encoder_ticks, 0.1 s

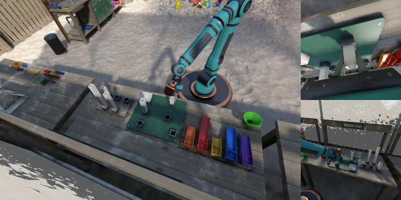R joints 31 -14 136 39 32 -63, 529 -194 66, 60 3 -80, -5 100 0, 29. Camera 1101 -25 893, -50 -31 -81, -40 91 -11
2401,1887,3595,2488,2416,1336,29

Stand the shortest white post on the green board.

2401,1892,3600,2498,2408,1324,18
